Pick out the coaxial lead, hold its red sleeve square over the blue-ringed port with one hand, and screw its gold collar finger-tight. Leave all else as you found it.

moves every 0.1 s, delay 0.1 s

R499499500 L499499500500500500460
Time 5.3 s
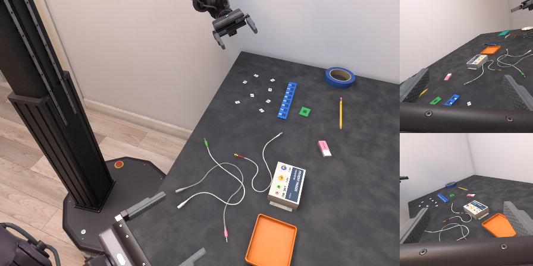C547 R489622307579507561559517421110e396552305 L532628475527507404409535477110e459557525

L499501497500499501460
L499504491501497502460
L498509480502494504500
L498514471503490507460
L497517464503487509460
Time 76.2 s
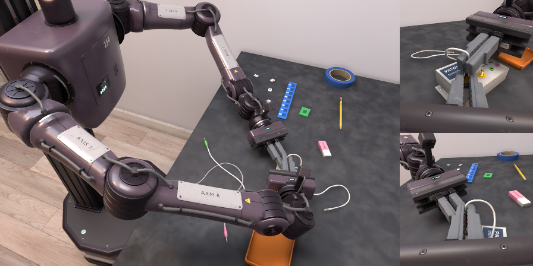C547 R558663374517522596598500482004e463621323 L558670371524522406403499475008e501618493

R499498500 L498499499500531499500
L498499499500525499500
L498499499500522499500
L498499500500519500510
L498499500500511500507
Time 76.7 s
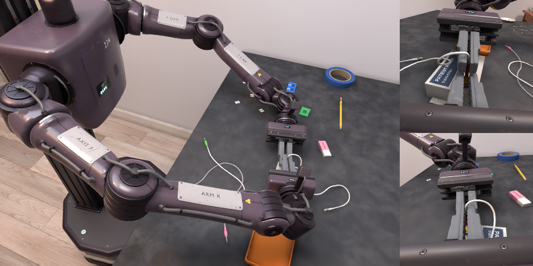C547 R558663374517521596598500483004e463621323 L557670371474522406404500527008e502624473

hold
hold
hold
L498499501
hold
hold
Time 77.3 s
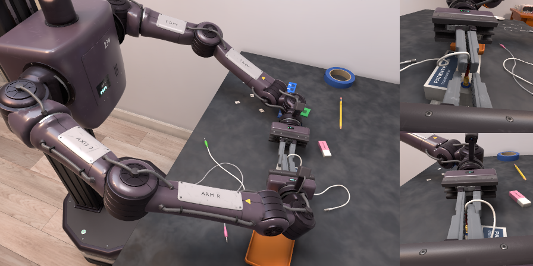C547 R558663374517521596598500482004e463620323 L557670371473522406404500527015e502625471

L499498501500498500500
L499498500500490500500
L499498500500482499500
L499498502500479499500
L499498501500475500500e497494532
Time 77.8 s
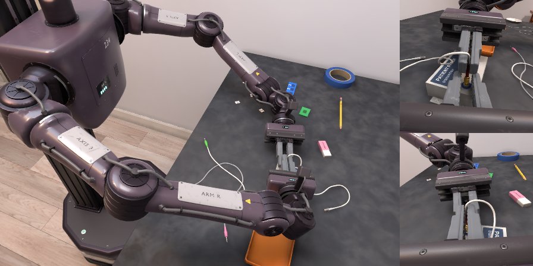C547 R558663374517521596598500482004e463620323 L558670371501523403400500499015e503620484

L500499500500468500500
L500500501501464500500
L501499501501462500500
L502499501500461500500
L501499502499461500500
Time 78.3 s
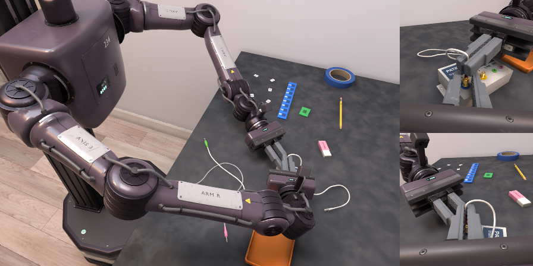C547 R558663374517522596598500482004e463620323 L558669371558523422419500441015e500622494

L501499502499461500500
L501499502500461499500e502518451
L500500501500460499500e500511439
L500500501500460499500
L499498501499468499485
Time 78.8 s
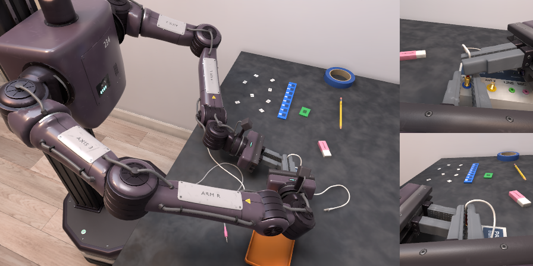C547 R558663374517521596598500482004e463621323 L559670372596523482481500402015e500630467

L497498501499484500500
L499498502500495500500
R499498501
hold
hold
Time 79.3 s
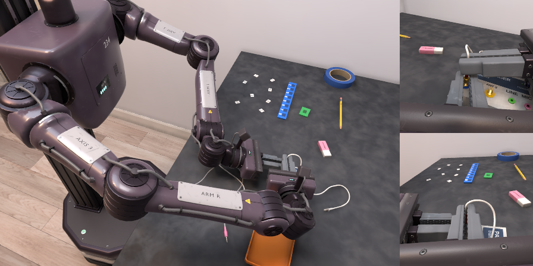C547 R558663374517521596598500482004e463620323 L558670372597523495495500400008e498631460

R499498500 L500499501500507500500
L501499500500523500500
L500499500499535499500
L500499500499538499500
L500499499500538500500
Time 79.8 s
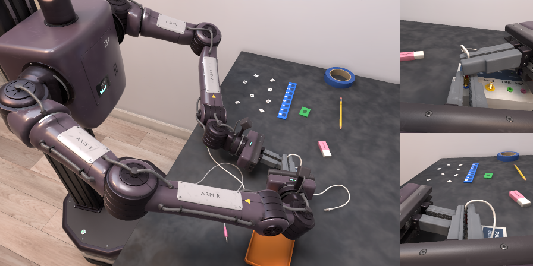C547 R558663374517522596598500482004e463621323 L558670371581522446444500417008e501626481

L499499499501538500500
L499499499501538499500
L498499499501537499500
L498499500501536500500
L498499500500535500500
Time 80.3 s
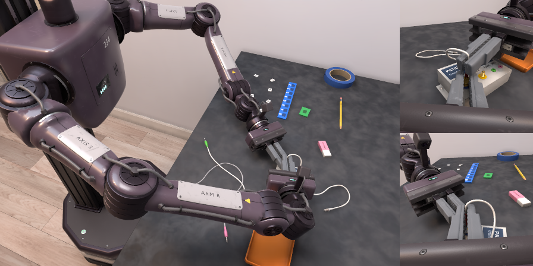C547 R558663374517521596598500482003e463621323 L558670371523522405403500476008e501619493

L498499500500533500500
L498499500500528499500
L498499500500523499500
L498499500501521499510
L498499501500515499507
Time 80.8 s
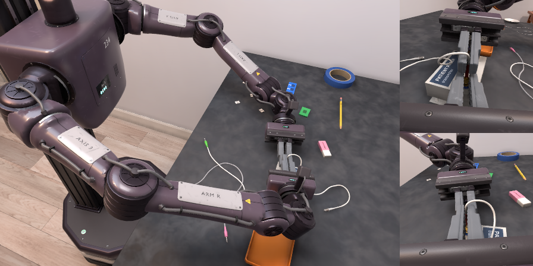C547 R558663374517521596598500482003e463620323 L557670371478523405403500522008e502623475

hold
hold
L499499501500499500500
L499498500500493500500
L499498500500483500500
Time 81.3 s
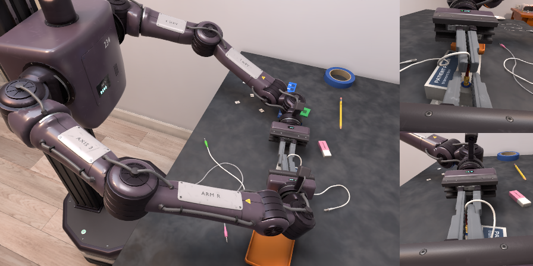C547 R558663374517521596598500483003e463620323 L557670371481522404402500519015e502624474

L499498501500478500500
R499498501 L499499501500476500500
L500499500501470500500e496497529
L501499501501466500500
L500499502500463500500
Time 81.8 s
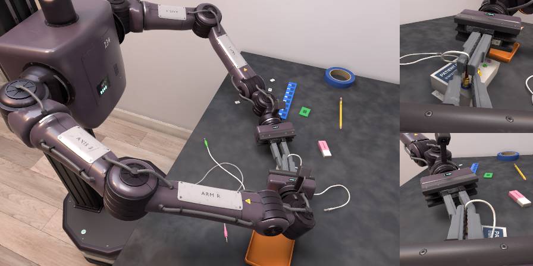C547 R558663374517522596598500482003e463620323 L558670371535523409407500464015e501619494

R499498500 L501499501500461500500
L502499501500461499500
L501499502500461499500e503517468
L500499502500461500500
L500500501500461500500
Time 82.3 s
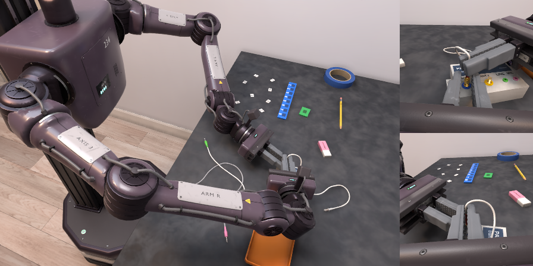C547 R558663374517521596598500482003e463620323 L558670372587524457455500411015e501627483

L501500501499460499500
L499499502499464499485
L498498501500479499500
L499498501500493499500
R499498501
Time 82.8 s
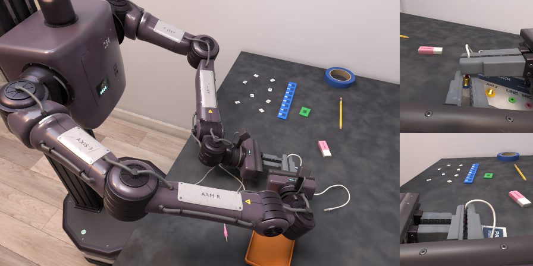C547 R558663374517521596598500482003e463621323 L558670372597522495495500400009e498631460

hold
hold
L500499501500503500500
R499498500 L500499500500518500500
L500499500499532500500
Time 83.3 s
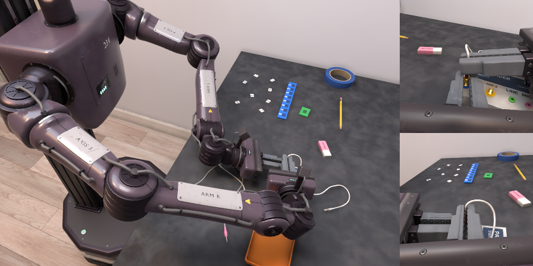C547 R558663374517521596598500482003e463621323 L558670372595523477476500403008e500630466

L500498500499538500500e506485558
L499498500500538499500
L499498499501538499500
L499498499501538499500
L498499499500538500500
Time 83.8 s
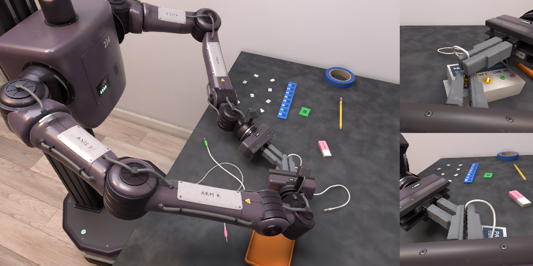C547 R558663374517522596598500482003e463621323 L558670371553522418416500446008e501620492

L498499500500537500500
L498499500500535499500
L498499500500534499500
L498499500501529499500
L498499500501524499500
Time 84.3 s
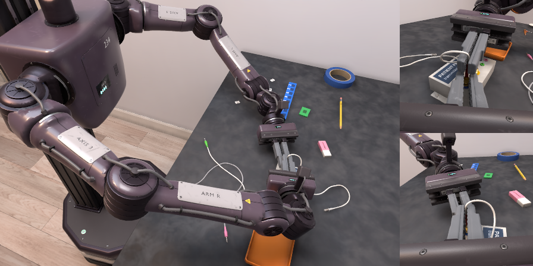C547 R558663374517521596598500482003e463620323 L557670371493523403400500507008e503620485

L498499500500522499500
L498499501500517500510
L498499501500508500507
hold
hold
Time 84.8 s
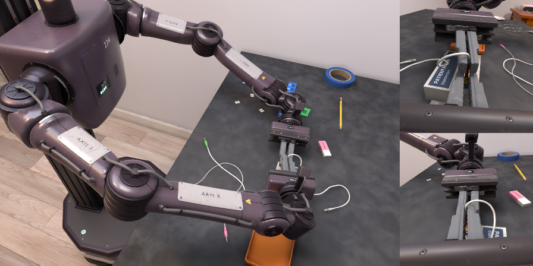C547 R558663374517521596598500482003e463620323 L557670371473522406404500527008e502625471

hold
L499498501
hold
hold
hold
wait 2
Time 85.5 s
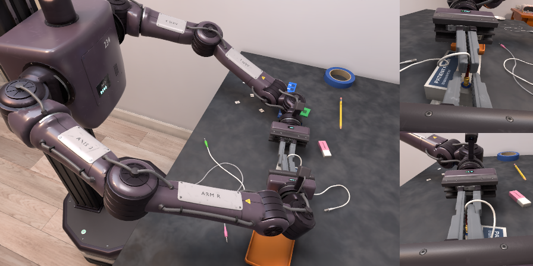C547 R558663374517521596598500482003e463620323 L557670371474522406404500527015e502625471

L499499500500490499500
L499499500500481499500
L498498503500478500500e499489540
L499499501500473500500
L500499500500467500500
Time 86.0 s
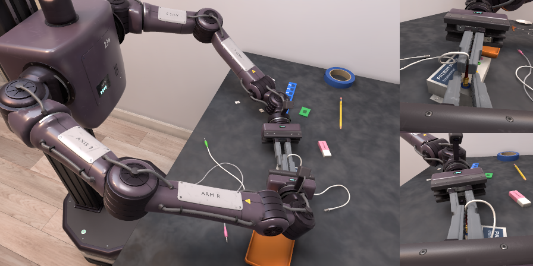C547 R558663374517522596598500482003e463620323 L557670371507523403400501492015e502619489

L501499501500464500500
L501500502501462500500
L501499502500461500500e500511491
L501499502500461500500
L502499501500461500500
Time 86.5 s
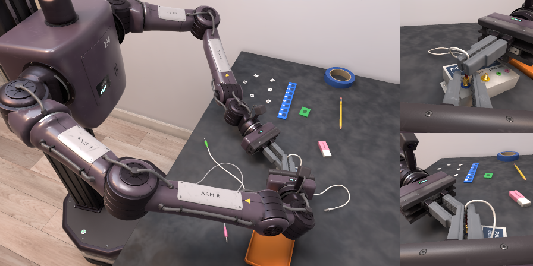C547 R558663374517522596598500482003e463620323 L558669371574523437436500424015e501623491

L501500501499461499500
L500500502499461499500e500514439
L499500502500460500500
L499498501500469499485
L498499501499485499500
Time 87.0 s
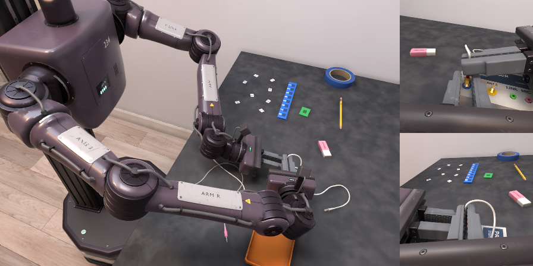C547 R558663374517521596598500482003e463621323 L558670372597523492491500400015e499631462

hold
R499498501
hold
L500498501500500500500
L501498501500509500500
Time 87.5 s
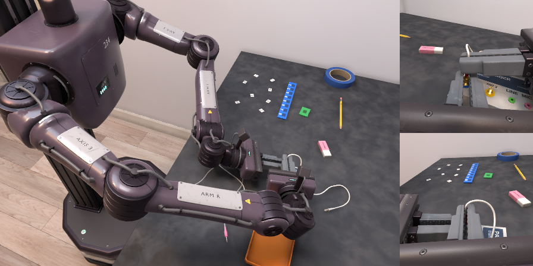C547 R558663374517521596598500482003e463620323 L558670372597522495495500400008e499631460

L501498500500525500500
L501499500500535499500
L501499500500538499500
L500499499500538499500
L500499499500538500500
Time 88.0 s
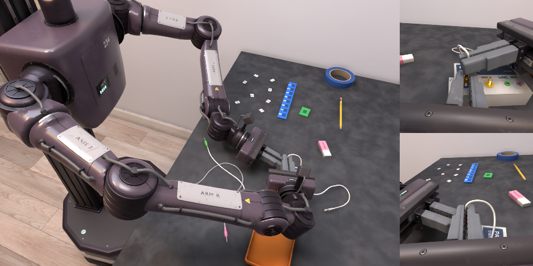C547 R558663374517522596598500482003e463621323 L558670371571522433431500427008e501623487

L499499499501538500500
L499499499501537499500
L498499499500537499500
L498499499500535500500
L498499499501532500500
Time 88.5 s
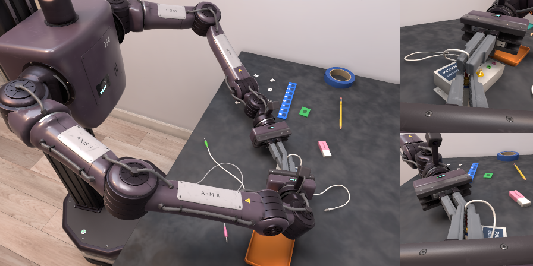C547 R558663374517521596598500482003e463620323 L558670371515522404401500484008e502618491

R499498500 L498499499501527499500
L498499499500523499500
L498499499500521499510
L498499500500513499507
L498499500500504500500
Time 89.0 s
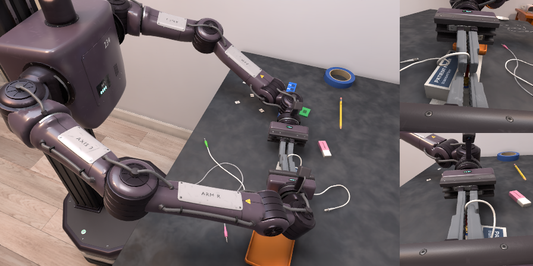C547 R558663374517521596598500483003e463620323 L557670371474523406404500527008e502625472

hold
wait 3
L498498501
hold
hold
L499499501500491499500
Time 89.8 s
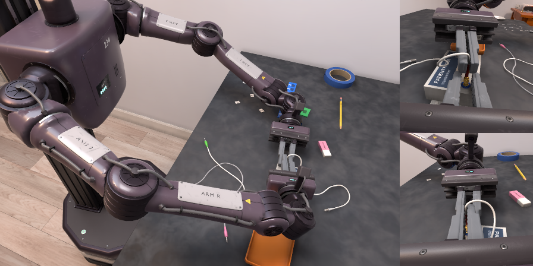C547 R558663374517521596598500482003e463620323 L557670371474523406404500527015e502625471

L499499500500481499500
L499499502500477500500
L500499501500473500500e497494533
L500499501500468500500
L500499501500464500500
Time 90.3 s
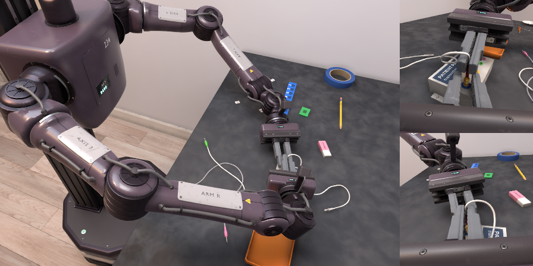C547 R558663374517521596598500482003e463620323 L558670371513523404401500486015e501618492

L501499501500462500500
L501499501500461500500
L501499502500460500500
L501499502500461500500e503519463
L501499502499461499500
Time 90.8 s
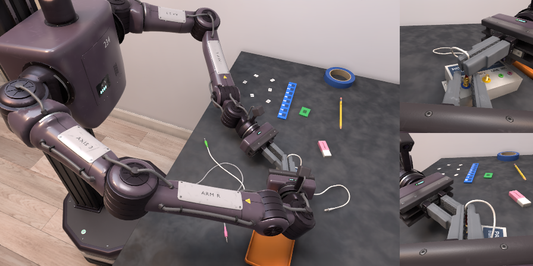C547 R558663374517522596598500482003e463620323 L558670371574523437435500424015e501626486

L501500502499460499500e499514439
L500500501500460500500
L498498501500469499485
L497498501499485499500
hold
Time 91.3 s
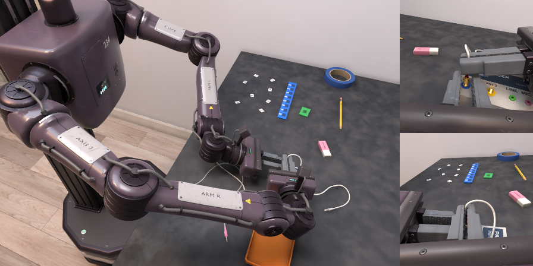C547 R558663374517521596598500483003e463620323 L558670372597522494494500400015e499631460

R499498501
hold
hold
R499498500
hold
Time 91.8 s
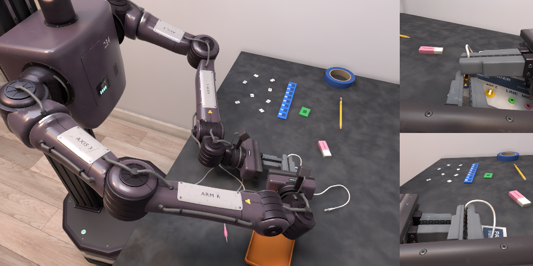C547 R558663374517521596598500482003e463620323 L558670372597522495495500400008e499631460

L500499501500509500500
L501499500500525500500
L501499500500535500500
L500499500500538499500
R499498501 L500499500501538499500
